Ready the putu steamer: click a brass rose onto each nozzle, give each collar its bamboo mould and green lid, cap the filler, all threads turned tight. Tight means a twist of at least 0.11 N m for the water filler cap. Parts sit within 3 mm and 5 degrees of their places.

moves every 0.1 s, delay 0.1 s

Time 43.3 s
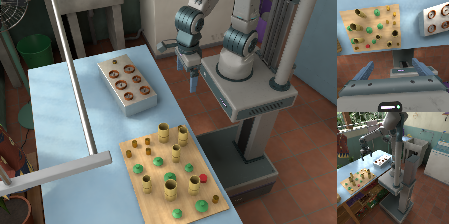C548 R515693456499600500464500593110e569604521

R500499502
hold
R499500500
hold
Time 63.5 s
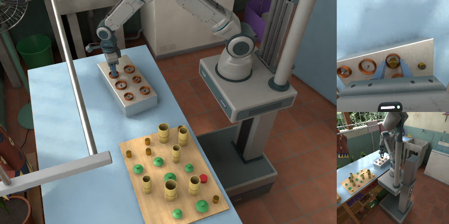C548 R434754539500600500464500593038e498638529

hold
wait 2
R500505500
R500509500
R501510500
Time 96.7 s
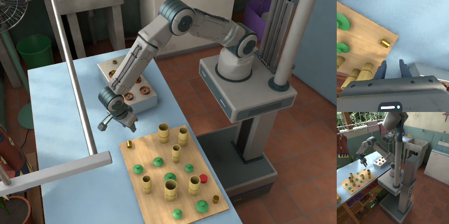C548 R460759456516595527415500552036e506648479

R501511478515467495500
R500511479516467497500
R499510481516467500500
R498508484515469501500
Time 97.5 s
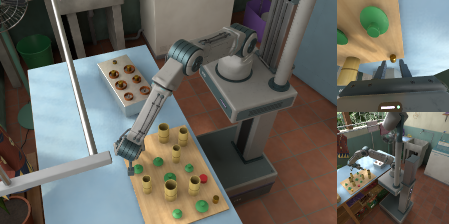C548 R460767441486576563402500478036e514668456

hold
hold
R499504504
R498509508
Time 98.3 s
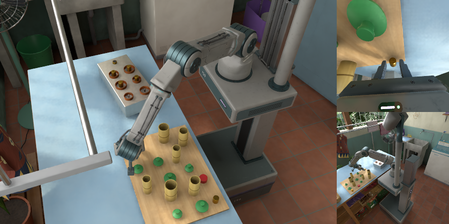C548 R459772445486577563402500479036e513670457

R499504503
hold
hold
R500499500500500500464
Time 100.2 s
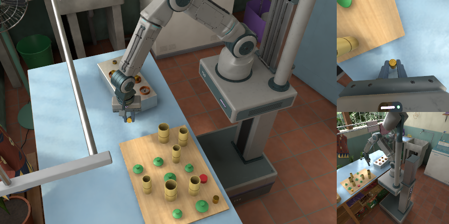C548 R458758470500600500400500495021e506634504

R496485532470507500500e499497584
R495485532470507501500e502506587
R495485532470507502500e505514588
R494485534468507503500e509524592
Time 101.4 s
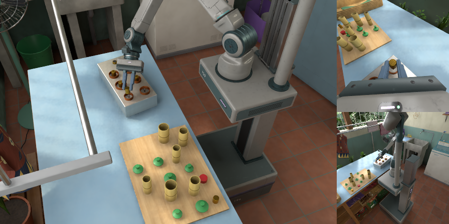C548 R454748502489565424401500514021e511644575

R501504500
R502510500
R502513500
R501512500
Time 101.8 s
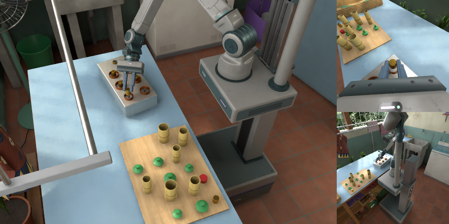C548 R455751502489565424401500514021e510645575

R500509500
R500506500500500500514
R500504500
hold
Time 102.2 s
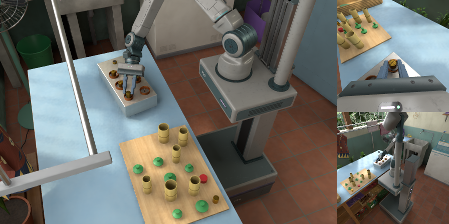C548 R455754502489565424401500514035e509649577

R500500500
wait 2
R500497500
R500493500501502500500
R498490501507510498500
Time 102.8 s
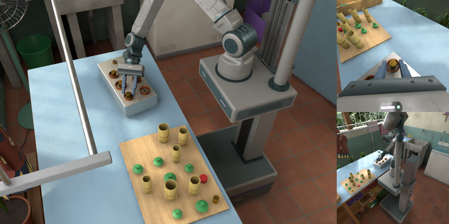C548 R455754502489565424401500514035e509649577

R497489503515519496505
R498487503519523493500
R499486503520524491500
R498486502518523490500
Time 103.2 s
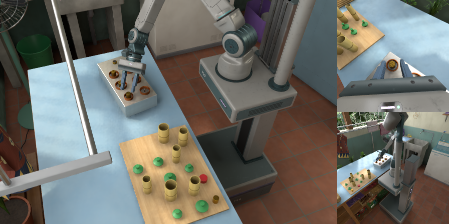C548 R454749503478577440407501536040e513635566

R499487501517522490500e514464422
R499491500515521489500e512477428
R500495500514521488500e508487435
R501501498513522487500e502496440
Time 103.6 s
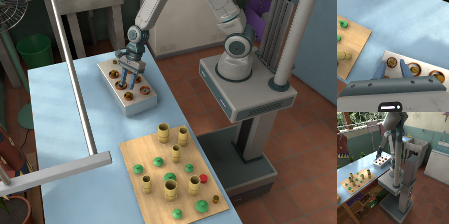C548 R454744503474591468423501563040e519620536

R502506497514523485500
R502510498513524483500
R503512499512525481500e486518456
R503512500509521484500e484518471
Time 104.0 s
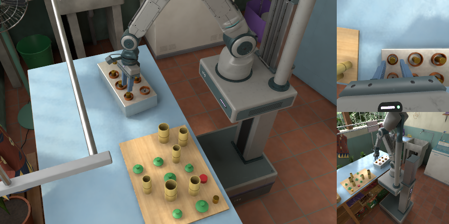C548 R454745502487599491447501585040e519621512

R502510501505512491500e489512485
R501507500e494506494
hold
hold
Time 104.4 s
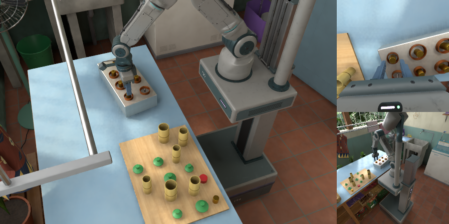C548 R455749502500600500465500594040e514626504

hold
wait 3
R501500500
hold
hold
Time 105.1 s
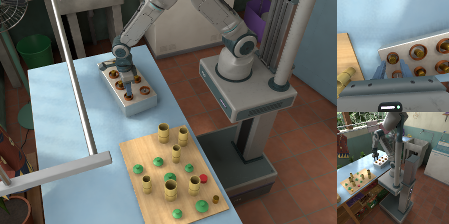C548 R455749502500600500464500593040e514626504

hold
R499507499
R499513499
R499514499
R500510500
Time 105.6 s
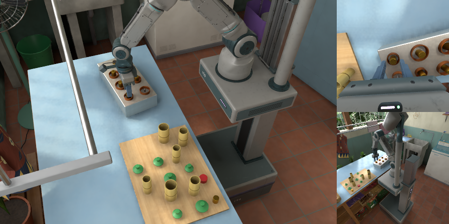C548 R455752502501600500464500593040e512628504

hold
R500502501
hold
R500500500500500500461
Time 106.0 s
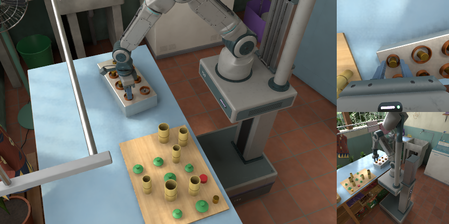C548 R455755502500600500464500593040e511629504

hold
hold
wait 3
R500504500
R500507500
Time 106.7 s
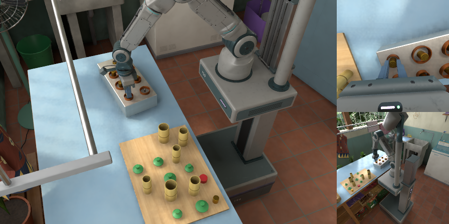C548 R455755502500600500464500593021e511629504

hold
hold
R500502499
R500499499
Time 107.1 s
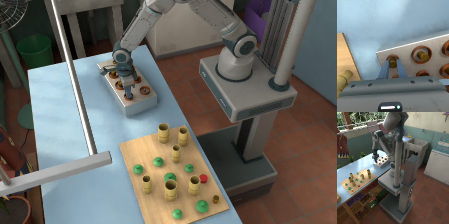C548 R455755502500600500464500593021e510629504

R500498499
hold
hold
R500498500499500500514
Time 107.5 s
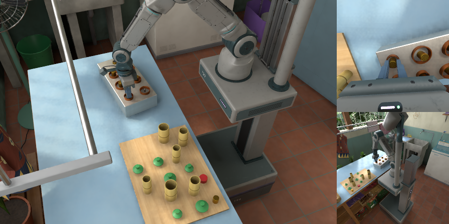C548 R455755502501600500464500593021e511629504

hold
hold
hold
R501493499
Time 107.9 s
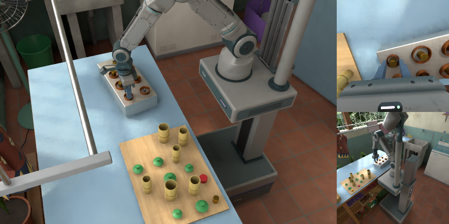C548 R454754502500600500464500593035e511629504

R502480498
R507466490500500501504
R516458478
R527464464
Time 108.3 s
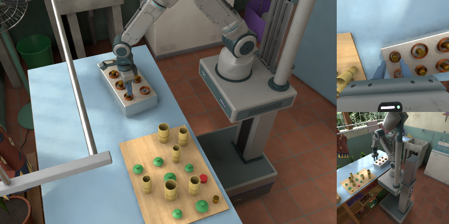C548 R456745499500600499464500593039e516625504

R535479453501500499500
R539495448
R541504446
R542507446
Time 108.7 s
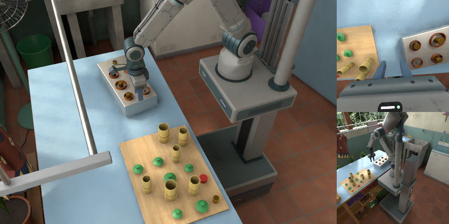C548 R471738480500600500465500594039e529618499

R542507446
R541508445
R541508446
R541508446
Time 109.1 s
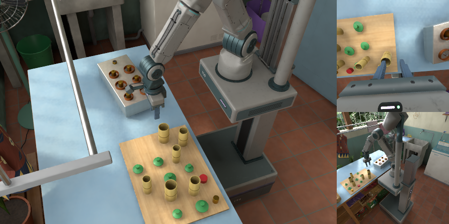C548 R488741458500600500465500594039e537617491

R541508446
R541508446e520509471
R540508446
R541508446
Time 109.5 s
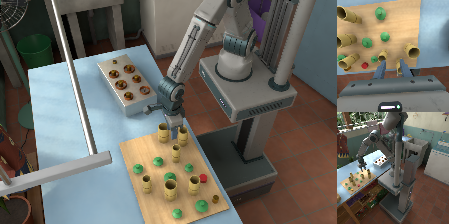C548 R505744436500600500465500594039e545620480

R541508446500500500500
R541507446
R541508446
R540509446
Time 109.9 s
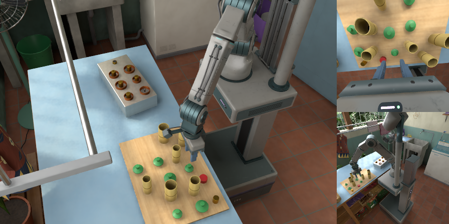C548 R522747413500600500465500594039e553626468

R540512447
R537519450
R533530457
R523535469
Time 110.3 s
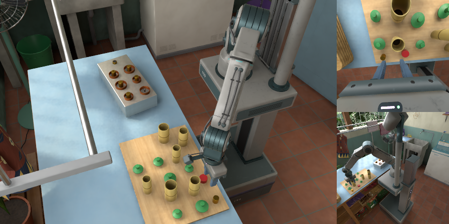C548 R538754392500600500464500593039e561636455

R513534483
R504524494
R500512499
hold
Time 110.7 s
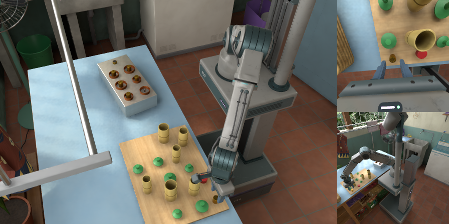C548 R543766386500600500464500593039e563647447

hold
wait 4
R499499500
hold
hold
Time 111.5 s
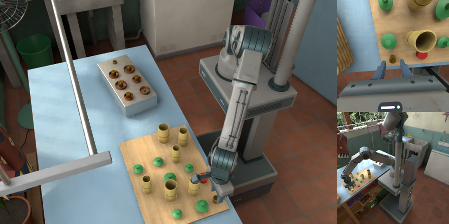C548 R543766386500600500464500593039e563647446

hold
R500507500
R500514499
R500516499
R500511499
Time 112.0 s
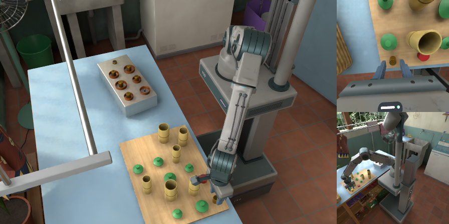C548 R543769385500600500464500593039e563649445

R500505501
hold
hold
R500500500500500500461
hold
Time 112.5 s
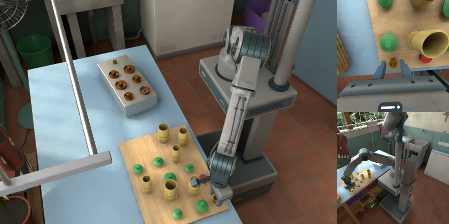C548 R543771385500600500464500593039e562651444

hold
hold
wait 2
R498487504
R495473511
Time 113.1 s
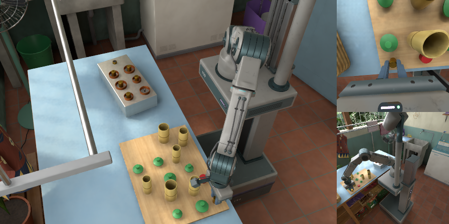C548 R543771385500600500464500593021e562651444

R486462525
R478461540
R472466550
R469473556
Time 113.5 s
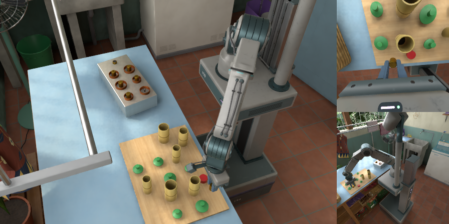C548 R538758394500600499464501593021e560638453

R468481559
R467485560
R466488561
R466490561
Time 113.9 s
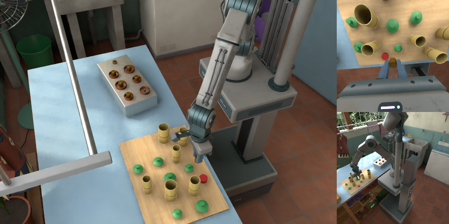C548 R525750418500600499464501593021e554625468

R466492561
R467493561
R467494561e488488529
R467494561
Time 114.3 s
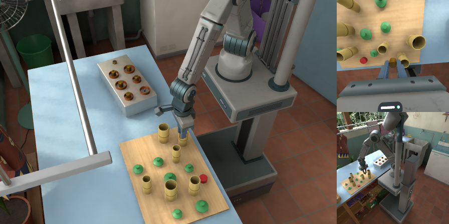C548 R511746443500600500464501593021e547618482

R466495561
R466495561
R466496561
R466496561
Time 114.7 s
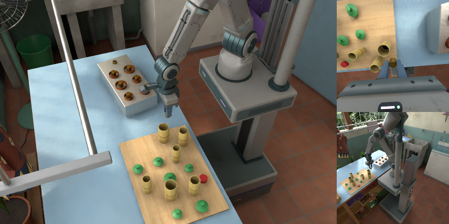C548 R497744468500600500464500593021e541615494

R466498561
R466500561500500501500
R467503559
R469506555
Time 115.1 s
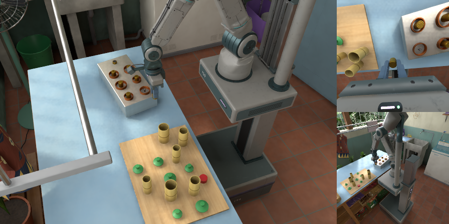C548 R483743493500600500464500593021e534614504

R477511542500500500500
R485514528
R493510513
hold
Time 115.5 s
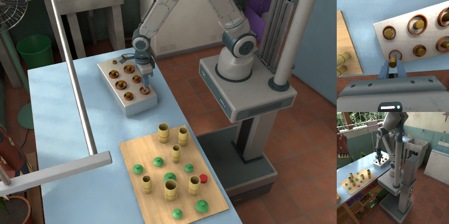C548 R473747511500600500464500593021e524618511

hold
hold
hold
hold
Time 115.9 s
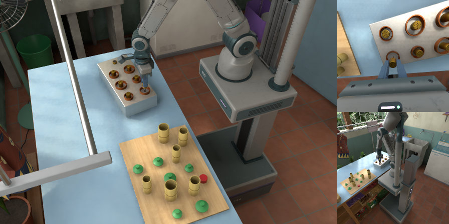C548 R472748512500600500464500593021e523618511

R500505500
R499510499
R499513499
R500514500
R501514500
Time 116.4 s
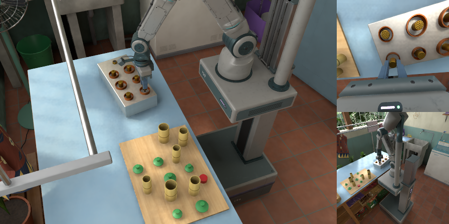C548 R472751512500600500464500593021e521620511

R500513500
R500509500
R501505500
R500502500
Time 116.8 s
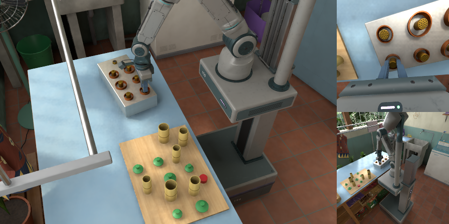C548 R472755512500600500464500593021e517622511

R500499500
R500498500
hold
hold
R500498500500500500514
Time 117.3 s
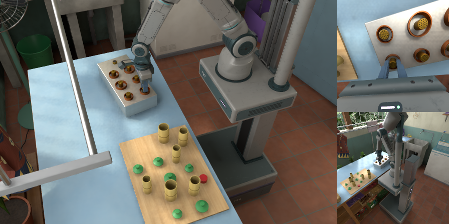C548 R472755512500600500464500593021e518622511

hold
hold
hold
R501493499
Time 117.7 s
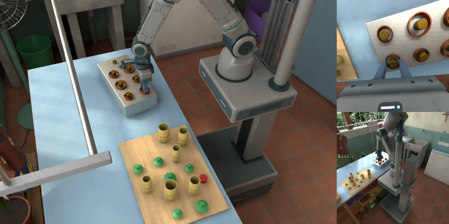C548 R472755512500600500464500593035e518622511

R502481498
R508474489500500500521
R518476474
R527485461
